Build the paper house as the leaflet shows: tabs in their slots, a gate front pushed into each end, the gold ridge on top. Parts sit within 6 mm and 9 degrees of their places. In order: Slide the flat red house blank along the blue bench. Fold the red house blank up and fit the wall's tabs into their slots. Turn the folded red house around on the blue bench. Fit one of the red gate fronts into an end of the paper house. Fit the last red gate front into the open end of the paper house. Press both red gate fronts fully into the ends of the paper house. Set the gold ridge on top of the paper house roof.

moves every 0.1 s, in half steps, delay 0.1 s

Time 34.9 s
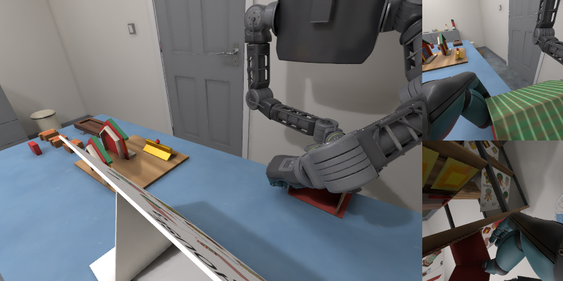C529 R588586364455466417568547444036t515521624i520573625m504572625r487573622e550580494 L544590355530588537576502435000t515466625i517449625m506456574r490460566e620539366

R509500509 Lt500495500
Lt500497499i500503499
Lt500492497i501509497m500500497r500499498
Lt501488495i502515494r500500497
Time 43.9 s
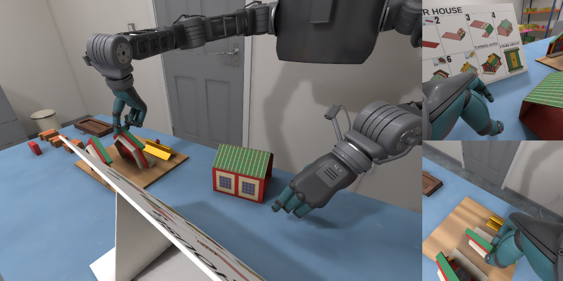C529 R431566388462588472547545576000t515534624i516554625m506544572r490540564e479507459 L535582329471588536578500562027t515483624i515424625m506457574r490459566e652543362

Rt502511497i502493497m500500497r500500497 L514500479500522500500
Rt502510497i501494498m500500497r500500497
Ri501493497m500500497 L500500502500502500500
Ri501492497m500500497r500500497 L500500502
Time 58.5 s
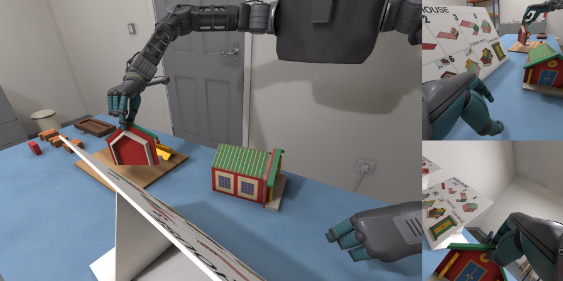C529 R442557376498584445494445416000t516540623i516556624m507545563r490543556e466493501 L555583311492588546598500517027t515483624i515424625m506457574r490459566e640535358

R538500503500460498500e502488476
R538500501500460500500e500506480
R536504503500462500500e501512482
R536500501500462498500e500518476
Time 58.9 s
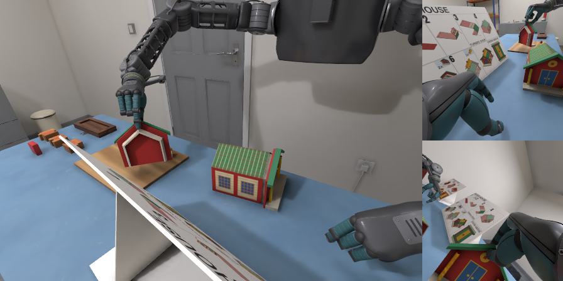C529 R450557377513583446517445419000t516540623i516557624m507545563r490543556e466492496 L555583311492588546598500517027t515483624i515424625m506457574r490459566e640535358

R536502499500462498500e502522476
R536502501498462500500e502522472
R538502501498462500500e503518466
R538502501500462498500
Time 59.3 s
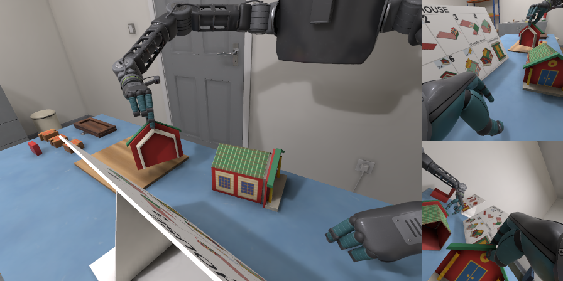C529 R459557378528583451539444427000t516540623i516557624m507545563r490543556e467496490 L555583311492588546598500517027t515483624i515424625m506457574r490459566e640535358

R538504501500462498500
R538506503498462500500
R538504503498462500500
R538506503498460498500
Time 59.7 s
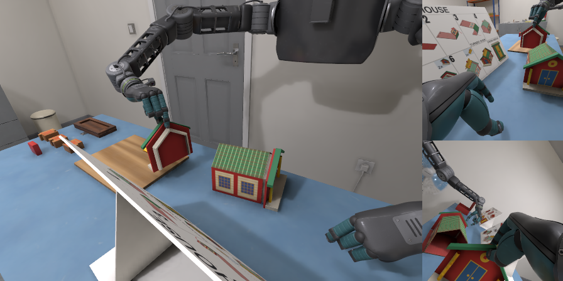C529 R467558378541582460557443441000t516540623i516557624m507545563r490543556e469499481 L555583311492588546598500517027t515483624i515424625m506457574r490459566e640535358

R538506501498460498500
R542510501500464500500
R548512500500468500500
R558518493500476500500
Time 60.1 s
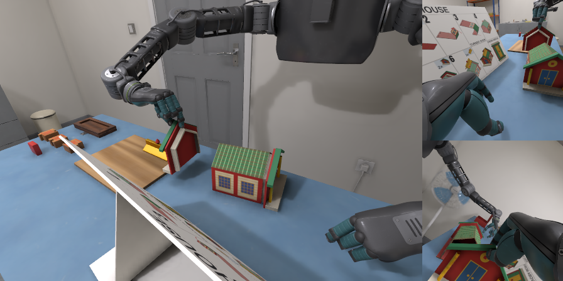C529 R476559379551581472571442460000t516540623i516557624m507545563r490543556e473502470 L555583311492588546598500517027t515483624i515424625m506457574r490459566e640535358

R567524484
R566526478e503498492
R552524480t503516494i504481492e505500488
R533516485
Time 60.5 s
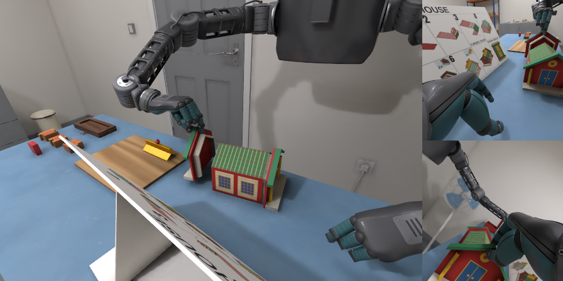C529 R490565376553581476574442465000t516540623i517557625m507545563r490543556e474503467 L555583311492588546598500517027t515483624i515424625m506457574r490459566e640535358

R513506493i500480491
Rt504515494i491482490
Rt507514494
Rt512515494i500482491
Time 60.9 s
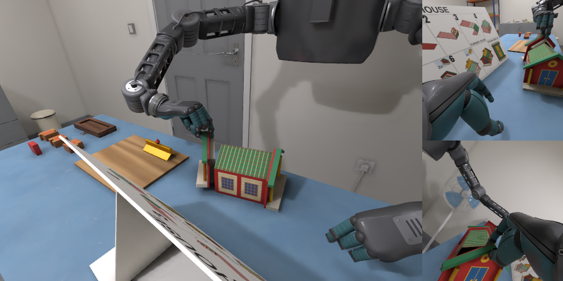C529 R493566375553581475574442465000t511541622i519555624m507545563r490543556e474503467 L555583311492588546598500517027t515483624i515424625m506457574r490459566e640534358

R500500498502506498500
R502502496504520498500
R504504496506530496500t512517493i503484493
R506504498506532496500
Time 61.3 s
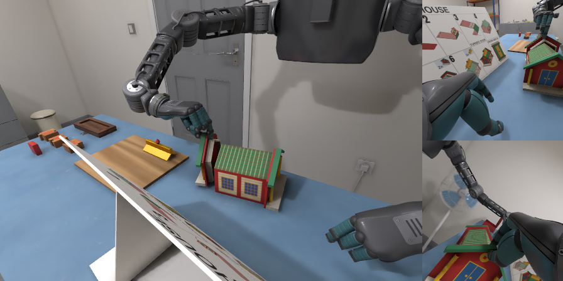C529 R493566374551581472569442457000t513540623i516555624m507545563r490543556e472502471 L555583311492588546598500517027t515483624i515424625m506457574r490459566e640534358

R506502496506532496500
R505502494506534496500
R506504496506526498500
R502502498504514500500
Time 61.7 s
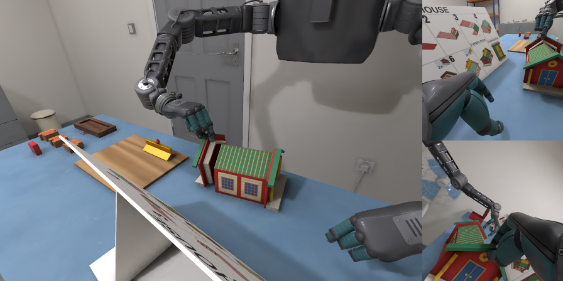C529 R494567373546581464555442440000t514541623i516556624m507545563r490543556e469501480 L555583311492588546598500517027t515483624i515424625m506457574r490459566e640534358

hold
hold
R500502502
R502502500498494502500t509514495i502485494
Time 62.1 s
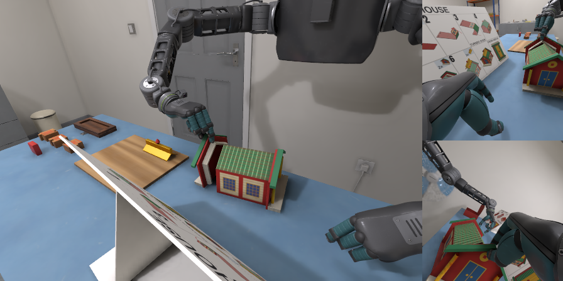C529 R494567372545582464553443437000t514541623i516556624m507545563r490543556e469500480 L555583311492588546598500517027t515483624i515424625m506457574r490459566e640534358

R504502498497488506500t509512495i502486494
R506502498495482510500t509511496i502487495
R506502498493480511500t508510496i502488495
R508502497493480511500t507510497
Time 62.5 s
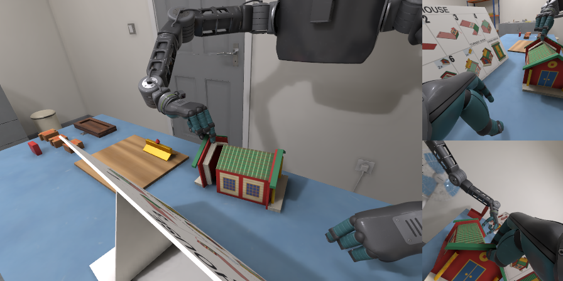C529 R495567372544583465562444445000t517540623i516556624m507545563r490543556e470500477 L555583311492588546598500517027t515483624i515424625m506457574r490459566e640534358

R508502497495480510500t505509497i502489496
R506500500497484510500t503509497
Rt502509497
hold
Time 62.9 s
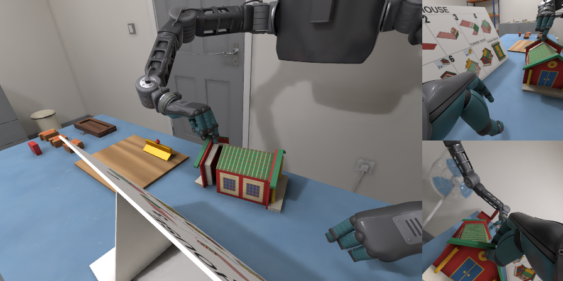C529 R496568372542585468572447455000t519540623i516557625m507545563r490543556e471500473 L555583311492588546598500517027t515483624i515424625m506457574r490459566e640534358

Rt502508497
hold
R500496498498496500500
R502490498496492502500
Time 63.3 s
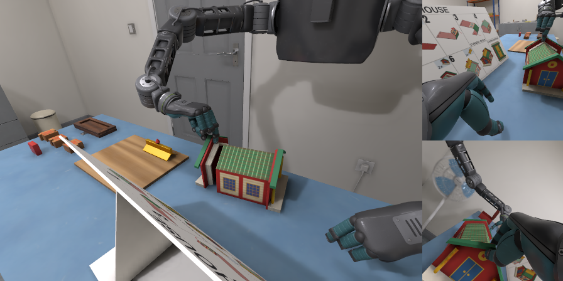C529 R496567372542585468573447456000t518539623i516556624m507545563r490543556e471500473 L555583311492588546598500517027t515483624i515424625m506457574r490459566e640534358

R504490498494490504500t501508498
R504494496495486506500
R502500496496488504500
R502500498498494502500e505496488 Le500500498
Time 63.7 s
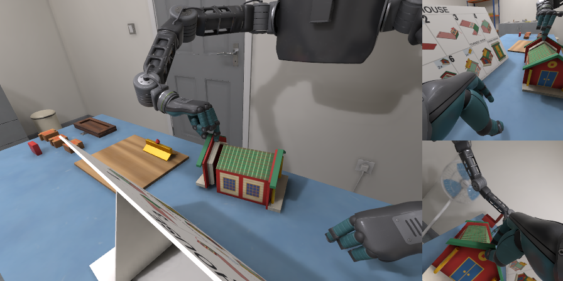C529 R496566371542585468578448464000t518539624i516556625m507545563r490543556e473500470 L555583311492588546598500517027t515483624i515424625m506457574r490459566e640534358

R500500500
hold
Rt501509497
R500504500498498502500
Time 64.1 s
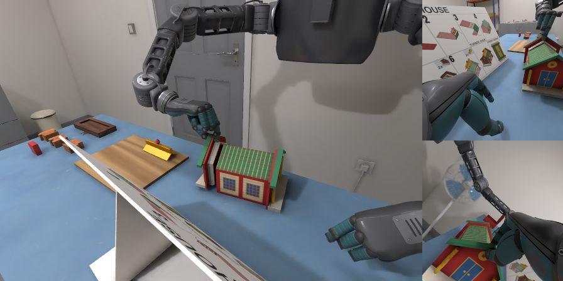C529 R496566371542585468578448465000t518539624i516557625m507545563r490543556e473499470 L555583311492588546598500517027t515483624i515424625m506457574r490459566e640534358

R502510500494494502500
R504510500492492501500
R504506500496496496500t500508497i502488495
R504502498498498494500
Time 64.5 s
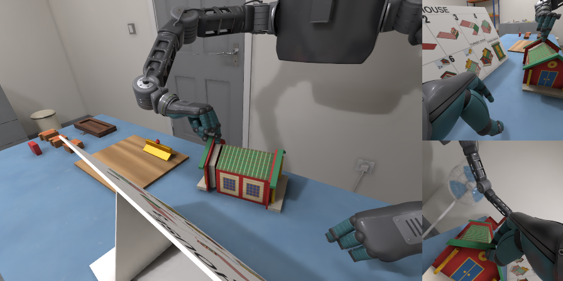C529 R497568371543584467579447470000t517539623i516557625m507545563r490543556e473501469 L555583311492588546598500517027t515483624i515424625m506457574r490459566e640535358

R506502498498500494500
R506502498498500496500
R504502498498500496500
R502504498
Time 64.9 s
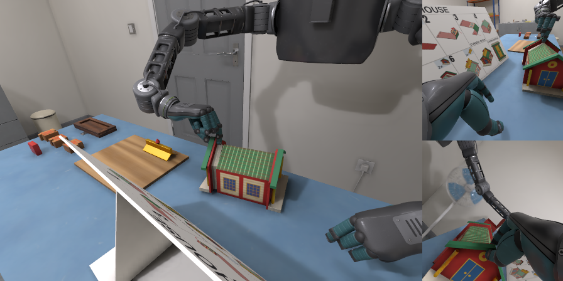C529 R498568371546582465578444471000t517539623i516556624m507545563r490543556e474503468 L555583311492588546598500517027t515483624i515424625m506457574r490459566e640535358

hold
hold
hold
R498500502t500506498i501491497 L499502506502502506500t500495500i500505500
Rt500502499i500497499 L497502512505502510500
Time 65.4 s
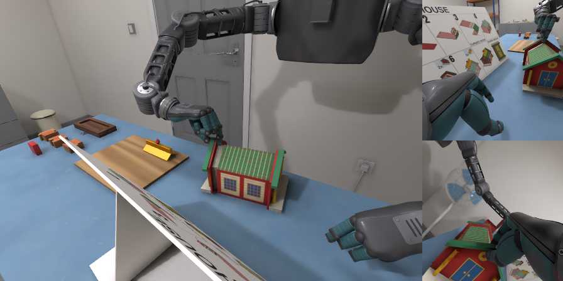C529 R498568370546581465577444471000t517539623i516556624m507545563r490543556e474504468 L555583311492588546598500517027t515482624i515424625m506457574r490459566e641535358

R496502502t500499500i500501500 L497504516507502511500t500495500
Rt500497500i500503500 L497502516507502511500t500496500i500504500
R496500500t500495500i500505500 L497502516507502511500t500496500i500504500
R496498502t499485500i499513500m500499505r500498504 L497502518507504511500t500496500i500504500
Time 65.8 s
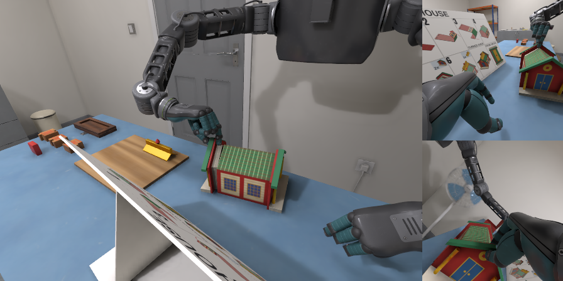C529 R498569371546581465577444471000t517537623i516559625m507545563r490543556e474504468 L554583314485585551598508516018t515477624i515430625m506457574r490459566e642538360

R496498502t499487501i499513501m500499504r500497506 L497504518509504511500t500495500i500505500
R494498502i499509501m500499508r500498508 L496502518509502511500t500495500i500505500
R494496502m500500506 L495504516507502511500t500495500i500505500
R494492502m500500506r500500504 L497504516507502511500t500496500i500505500
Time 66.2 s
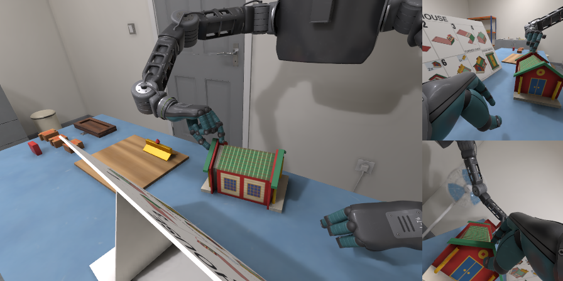C529 R496568371546581465577444471019t515524624i515572625m507544569r490540563e473503469 L553583318480581556598515514010t515471625i516435625m506457574r490459566e643541361

R494484502m500499503 L497502518509504511500t500496500i500505500
R492478503502502500500m500500502 L496502518509504511500t500495500i500505500
R486474505507510493500i500499500 L493502517507502513500t500495500i501505500
R479472508515520489500r500500501 L495504516507502511500t500495500i501505500
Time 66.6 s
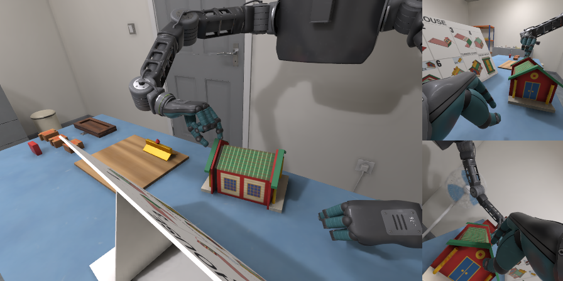C529 R495565372546582466577444470019t515523624i515572626m507543573r490540565e472501471 L552584322474575561597522513002t515466625i516441626m506457574r490459566e643544363

R477480510521524484500 L496504518509502511500t500495500i501505500
R477490508521526484500i500499500 L495502516507504511500t499495500i500505500
R475498508521526484500 L497504516507504511500t499495500i500505500
R473504510521526484500 L497504516507502511500t500495498i500506498
